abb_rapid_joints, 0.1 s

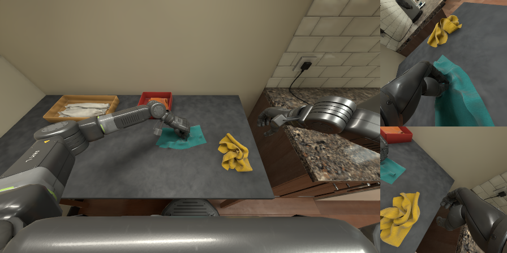R joints 77 85 -81 134 59 -61 49, 374 -303 172, 0 0 -100, 99 14 0, 32, tips 15 24 124, 21 70 126, 4 70 126, -13 71 122, -27 73 109. L joints 63 32 -83 88 93 -52 -45, 436 39 15, 1 0 -100, 0 100 0, 0, tips 15 -42 125, 22 -52 126, 2 -48 125, -13 -47 122, -28 -49 109. Torso joints 369. Base. Head 0 53. Camera 66 -2 593, 60 0 -80, 0 -100 0
T_ROB_R: MoveAbsJ [77.1,84.7,-81.5,134.1,58.8,-61.0,49.2], vmax, fine, tool0;
T_ROB_R: g_MoveTo 31.6;
T_ROB_R: Set_thumb [14.8,23.6,124.1];
T_ROB_R: Set_index [20.9,70.1,125.6];
T_ROB_R: Set_middle [3.9,70.5,125.7];
T_ROB_R: Set_ring [-12.9,70.6,121.8];
T_ROB_R: Set_little [-27.4,72.5,109.4];
T_ROB_L: MoveAbsJ [63.1,32.5,-83.1,88.2,92.7,-51.9,-44.6], vmax, fine, tool0;
T_ROB_L: g_MoveTo 0.0;
T_ROB_L: Set_thumb [14.5,-42.0,124.6];
T_ROB_L: Set_index [21.9,-52.0,126.2];
T_ROB_L: Set_middle [1.9,-48.2,125.4];
T_ROB_L: Set_ring [-12.8,-47.1,121.9];
T_ROB_L: Set_little [-27.7,-49.1,109.4];
Set_torso [369.2];
Set_base [0.0,0.0,0.0];
Set_head [0.0,52.6];

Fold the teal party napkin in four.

T_ROB_R: MoveAbsJ [77.1,84.6,-81.4,134.1,58.8,-61.1,49.2], vmax, fine, tool0;
T_ROB_R: Set_thumb [14.7,23.2,124.4];
T_ROB_R: Set_index [20.9,70.4,125.8];
T_ROB_R: Set_middle [4.0,70.6,125.8];
T_ROB_R: Set_ring [-12.8,70.6,121.7];
T_ROB_R: Set_little [-27.4,72.7,109.4];
T_ROB_L: MoveAbsJ [62.8,32.4,-83.3,87.8,92.7,-51.9,-44.9], vmax, fine, tool0;
T_ROB_L: Set_thumb [19.2,-77.6,105.6];
T_ROB_L: Set_index [18.6,-29.3,115.6];
T_ROB_L: Set_middle [4.5,-38.7,120.1];
T_ROB_L: Set_little [-27.5,-49.3,109.1];
Set_base [0.1,0.0,0.0];
